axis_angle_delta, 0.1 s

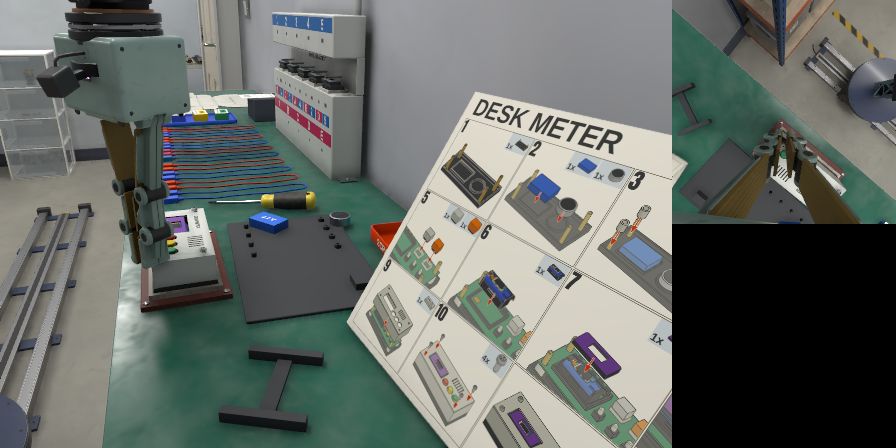R 737 171 79, -1 0 -100, -99 12 1, 8. Base. Camera 1214 -177 346, -48 79 -40, 85 52 1

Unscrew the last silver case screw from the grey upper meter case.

position: 0.4 0.0 0.0; rotation: -0.01 -0.02 1.00 19.8; gripper: 0.8
base: 0.0 0.0 0.0
